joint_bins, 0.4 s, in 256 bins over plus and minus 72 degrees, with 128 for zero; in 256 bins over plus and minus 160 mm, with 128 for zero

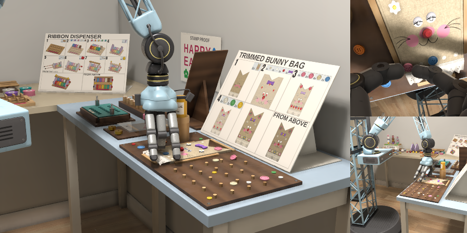R joints -16 35 -25 125 27 26 92, 571 -58 18, -2 -4 -100, -52 -85 5, 11, tips 0 -19 158, 30 115 165, 0 15 160, -30 119 162. Torso joints 476. Base. Camera -202 -1001 426, 64 72 -26, 75 -66 0

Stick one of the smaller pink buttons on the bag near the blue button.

128 128 128 129 128 127 128 13 128 128 128 128 128 128 128 128 128 128 128 128 128 128 128 128
